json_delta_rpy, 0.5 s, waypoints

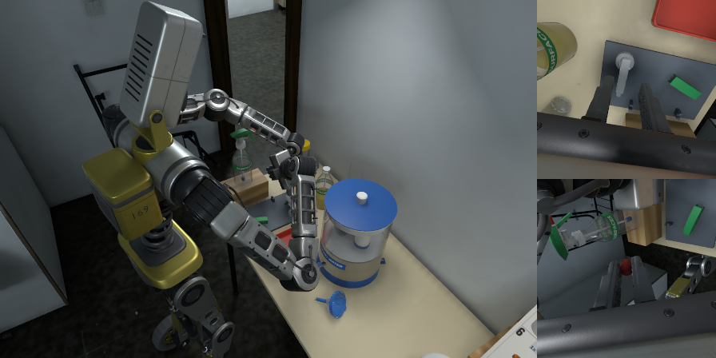R 373 -80 305, 12 75 -65, -9 -65 -76, 15. L 488 -75 143, 0 -4 -100, -97 24 -1, 32. Base. Camera -265 -782 1151, 49 55 -68, 74 -67 -1

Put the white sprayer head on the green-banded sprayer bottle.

{"right": {"position": {"x": 15.1, "y": -2.9, "z": 43.4}, "rotation": {"roll": 14.3, "pitch": 12.3, "yaw": -5.3}, "grip": 0.08}, "left": {"position": {"x": 4.0, "y": -0.5, "z": -19.0}, "rotation": {"roll": 2.0, "pitch": -0.1, "yaw": 1.0}}}
